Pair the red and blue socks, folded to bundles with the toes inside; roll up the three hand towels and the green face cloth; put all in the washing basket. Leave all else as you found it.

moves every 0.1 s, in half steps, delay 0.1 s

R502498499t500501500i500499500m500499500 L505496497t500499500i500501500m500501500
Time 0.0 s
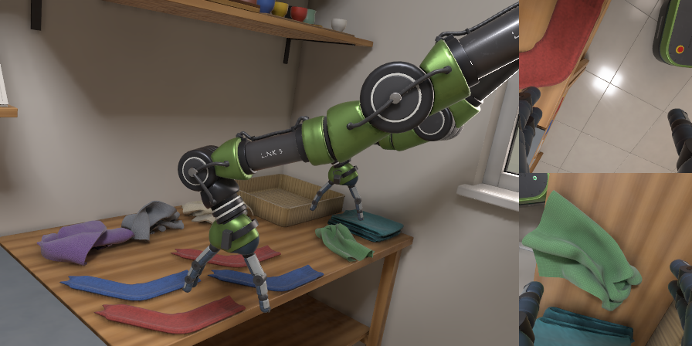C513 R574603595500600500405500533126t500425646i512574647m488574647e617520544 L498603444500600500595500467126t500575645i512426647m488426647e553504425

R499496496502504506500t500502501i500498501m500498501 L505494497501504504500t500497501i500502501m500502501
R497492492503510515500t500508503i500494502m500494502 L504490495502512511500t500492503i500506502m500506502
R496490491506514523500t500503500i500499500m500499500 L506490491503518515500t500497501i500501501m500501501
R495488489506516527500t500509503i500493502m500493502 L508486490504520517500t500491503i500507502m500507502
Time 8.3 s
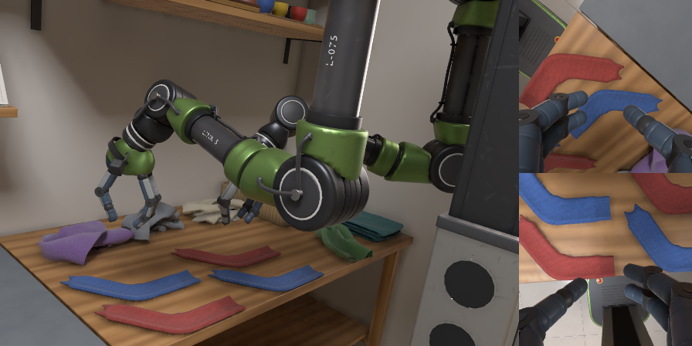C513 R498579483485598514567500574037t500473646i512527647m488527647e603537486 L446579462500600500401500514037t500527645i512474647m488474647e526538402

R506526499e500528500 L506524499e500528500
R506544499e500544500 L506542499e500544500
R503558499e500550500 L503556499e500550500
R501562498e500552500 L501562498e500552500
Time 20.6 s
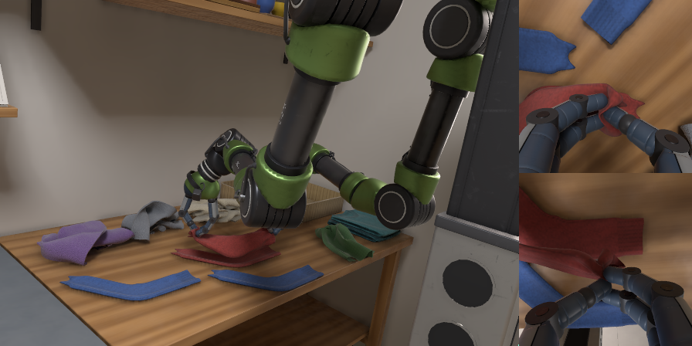C513 R523608549500600500567501574000t500497641i512506644m488502643e589564496 L474608531500600500401500514000t500506642i512493644m488494644e513556445

hold
hold
hold
R499498497 L498500499
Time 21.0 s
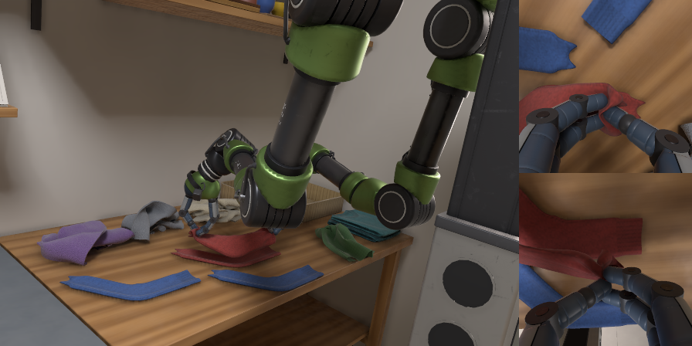C513 R523607548500600500567500574000t500497641i512506644m488502643e589564496 L474607531500600500401500514000t500506642i512493644m488494644e513556444

hold
hold
hold
R501514498 L501512498
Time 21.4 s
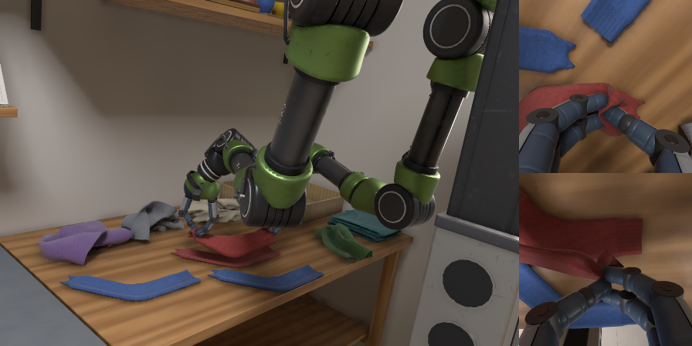C513 R523607548500600500567500574000t500497641i512506644m488502643e589564496 L474608531500600500401500514000t500506642i512493644m488494644e513556445

R502528501 L501526498
R502540504 L502536501
R501540506 L501538503
R501540510 L497538508
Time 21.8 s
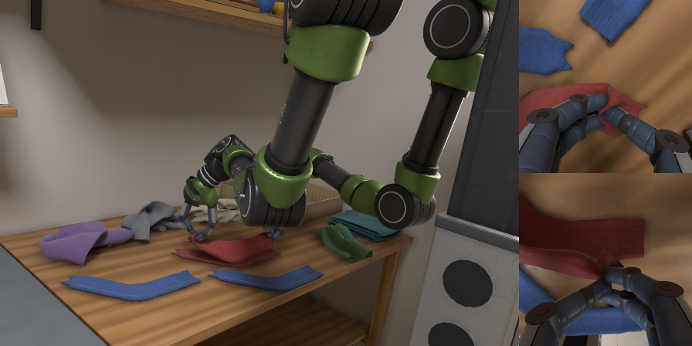C513 R523612549500600500567500574000t500497641i512506644m488502643e590564496 L474612531500600500401500514000t500506642i512493644m488494644e513555445

R499538513 L495538511
R495536518 L494536517
R493532522 L492534521
R493528526 L489530524
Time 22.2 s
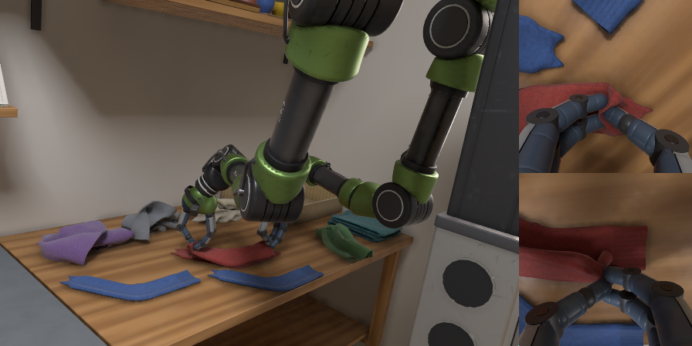C513 R523618551500600500567500574000t500497641i512506644m488502643e589564497 L473618533500600500401500514000t500506642i512493644m488494644e512554447

R492526528 L487526527
R493524529 L487524527
R493520529 L486520526
R494514520 L491512518
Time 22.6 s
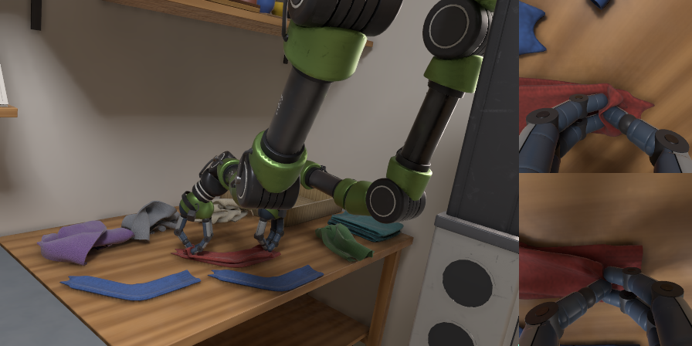C513 R521624557500600500567500574000t500497641i512506644m488502643e586563501 L471624539500600500401500514000t500506642i512493644m488494644e510550454

L495504508
hold
hold
hold
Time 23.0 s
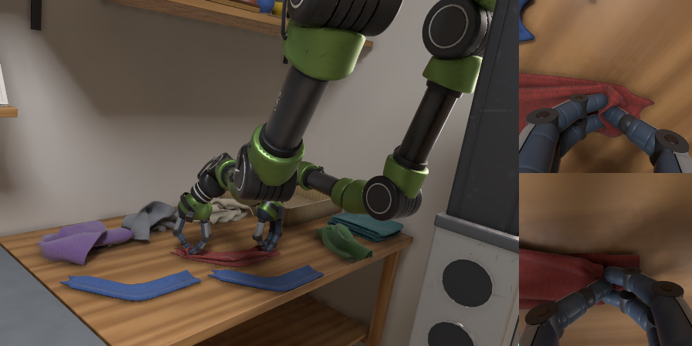C513 R520625559500600500567500574000t500497641i512506644m488502643e584563503 L470625541500600500401500514000t500506642i512493644m488494644e509548457

hold
Rt500513493i500486494m500491496 Lt500486493i500511495m500511495
Rt500505498i500493497m500498499 Lt500490495i500508497m500508497
Rt500493503i500503501m500508502 Lt500491497i500507498m500506498
R501498498t500489504i500507502m500511503 Lt500498500i500502500m500501500
Rt500487505i500508502m500511503 Lt500505502i500496502m500496502
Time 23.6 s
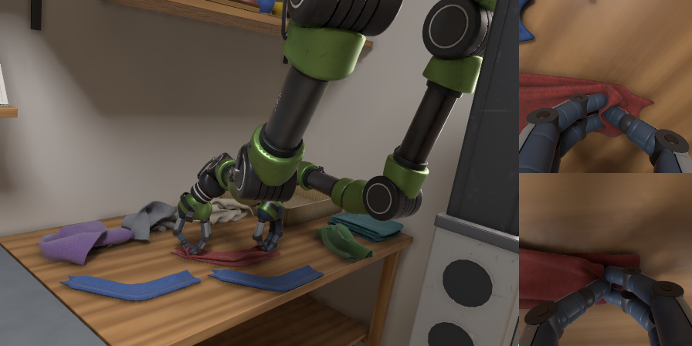C513 R520625559500600500567500574000t500495642i512508645m488505644e584563503 L470625541500600500401500514000t500507643i512493645m488493645e509548457

Rt500489503 Lt500507503i500494502m500494502
Rt500492502i500502500m500503501 Lt500508502i500494501m500493501
Lt500505501m500496501
Lt500502500
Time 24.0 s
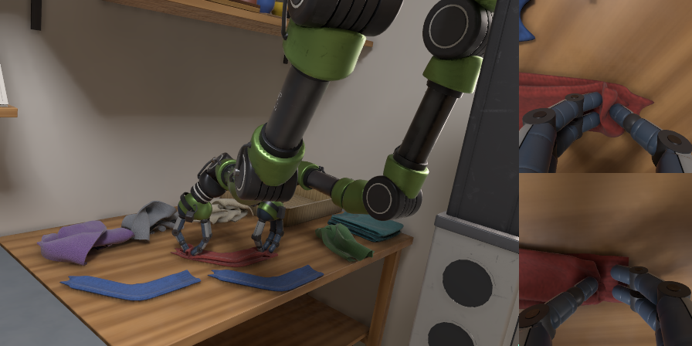C513 R520625559500600500567500574014t500483646i512514647m488514647e584563503 L470625541500600500401500514009t500514646i512487647m488487646e509548457

Rt500499501m500499500
Rt500497501i500502500m500502500 Lt500502500i500498500m500498500
Li500498500
Ri500502500
Rt500498500
Rt500496500i500503500m500503500 Lt500503500i500497500m500497500
Rt500496499i500503500 Li500497500m500497500
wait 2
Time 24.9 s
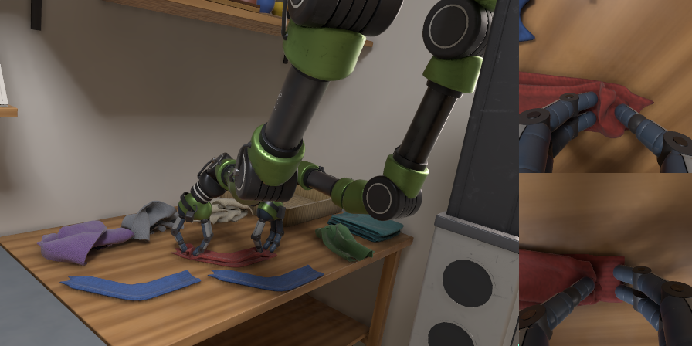C513 R520625559500600500567500574021t500479646i512517646m488517647e584563503 L470625541500600500401500514019t500519646i512483647m488483647e509548457

Rt500496500i500503500m500503500 Lt500503500i500497500m500496500
Ri500503500 Li500497500m500497500
hold
Rt500499500
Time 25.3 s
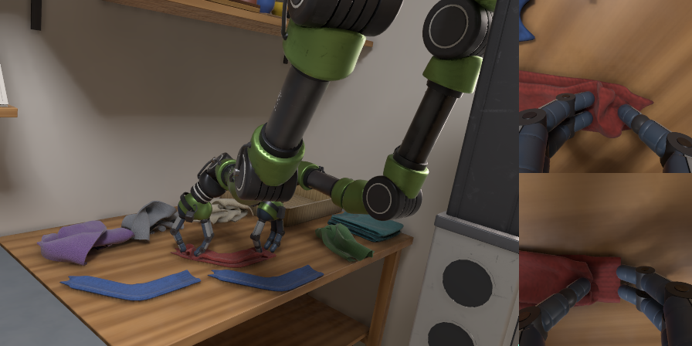C513 R520625559500600500567500574028t500475645i512520646m488521647e584563503 L470625541500600500401500514025t500522646i512480647m488479647e509548457

Rt500497500i500503500m500503500 Lt500503500i500497500m500497500
Ri500503500 Li500497500
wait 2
R499490497 L499492497m500499500
R499476497t500500501 L499478497
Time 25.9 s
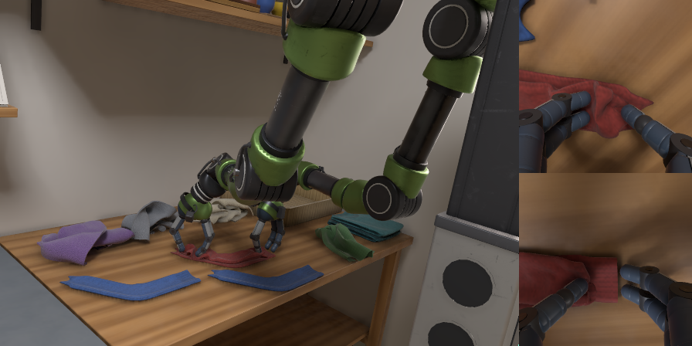C513 R520625559500600500567500574033t500473645i512524647m488523647e584563503 L470625541500600500401500514031t500525646i512477647m488477647e509548457

R499464497 L499466497
R501458498t500502500 L499458497
R501464498 L500464496
R501476498
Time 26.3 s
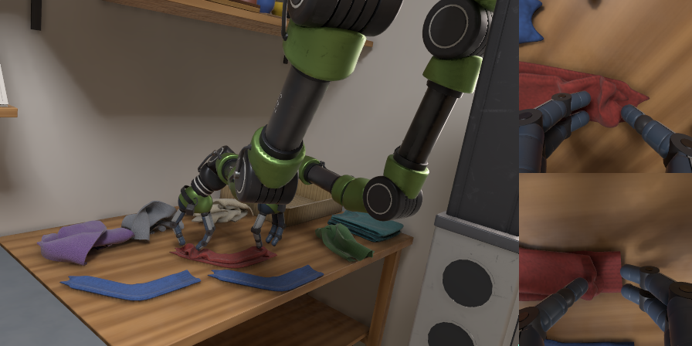C513 R520621559500600500567500574033t500473646i512524647m488523647e585563503 L470621541500600500401500514031t500525646i512476647m488476647e509549456

Rt500501500 L501490498
hold
hold
hold
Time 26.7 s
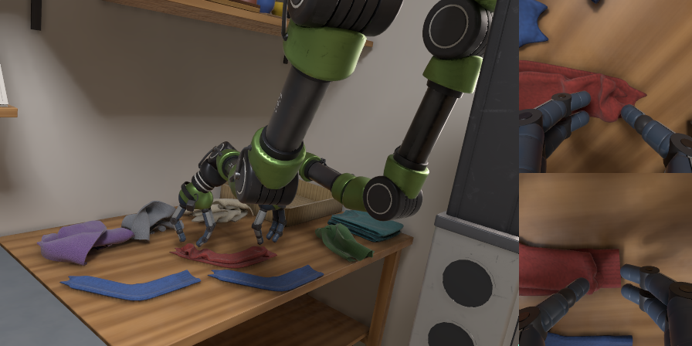C513 R520618559500600500567500574032t500475646i512524647m488523647e584563503 L470618541500600500401500514031t500525646i512476647m488476647e510549456

R510484488 L511484486
R522470476 L521470475
R533462467 L533462464
R542464460 L540464457
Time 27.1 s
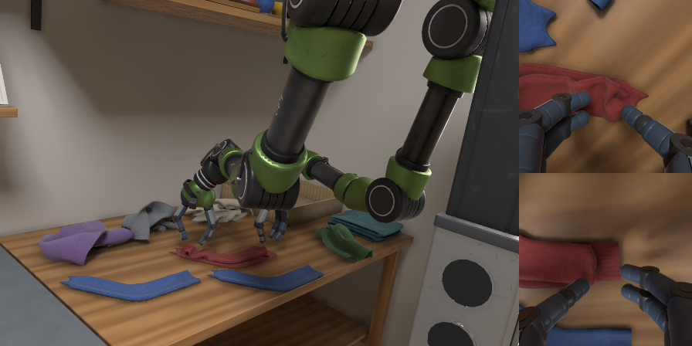C513 R522616558500600500567500574031t500475646i512524647m488523647e586563501 L471616539500600500401500514031t500525646i512476647m488476647e511550453

R553476451 L551476450
R565488442 L561488442
R575500434 L572500432
R581506429 L578504426
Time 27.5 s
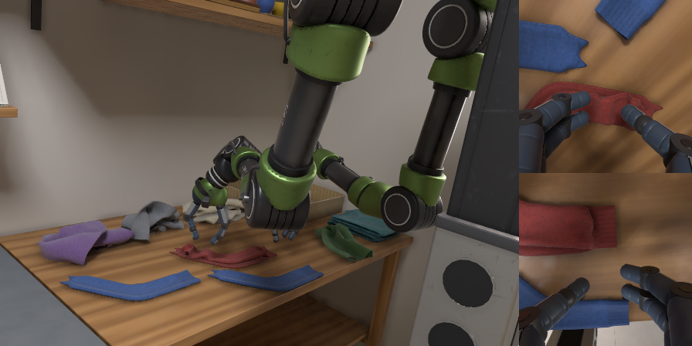C513 R532611549500600500567500574032t500475646i512524647m488523647e592565493 L481611530500600500401500514031t500525646i512476647m488476647e515556444

R583508425 L582508424
R580506427 L577508428
R555504447 L554506449
L527502472
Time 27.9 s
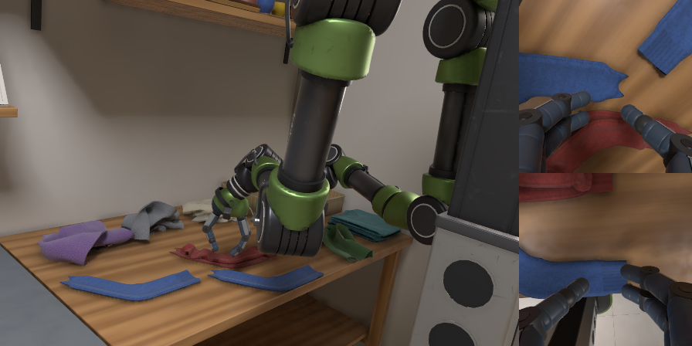C513 R546612537500600500567500574032t500475646i512524647m488523647e602565478 L495613518500600500401500514031t500525646i512476647m488476647e520561431

R508502491
hold
R501500498
hold
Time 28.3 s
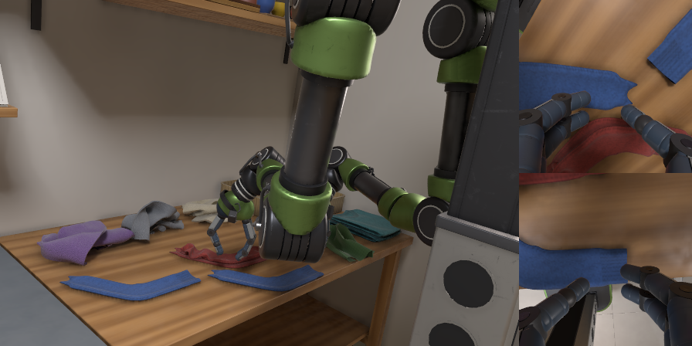C513 R548613535500600500567500574032t500475646i512524647m488523647e605564474 L496613516500600500401500514031t500525646i512476647m488476647e521562427

L502498497
hold
R502498497 L502498497
hold
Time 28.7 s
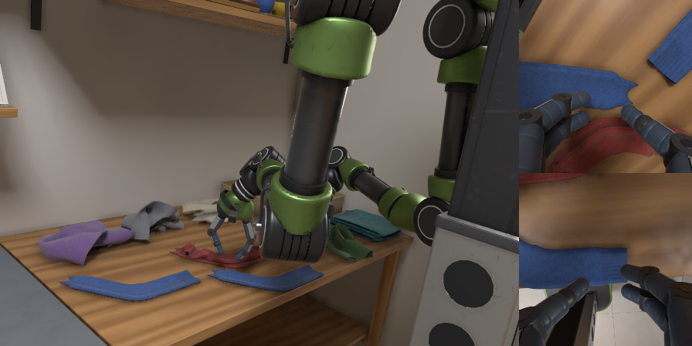C513 R548613535500600500567500574032t500475646i512524647m488523647e605564474 L497613516500600500401500514031t500525646i512476647m488476647e521562427

hold
hold
R500530496 L500530496
R499558494 L500558493
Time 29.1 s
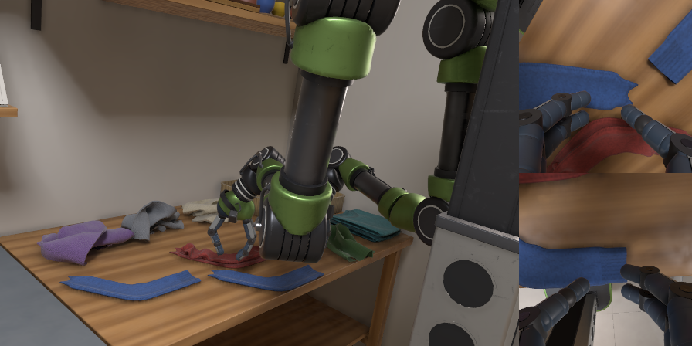C513 R548613535500600500567500574032t500475646i512524647m488523647e605564474 L497613516500600500401500514031t500525646i512476647m488476647e521562427

R499566494 L501568491
R498552496 L500554493
R499536497 L500536496
R499524497 L499526497
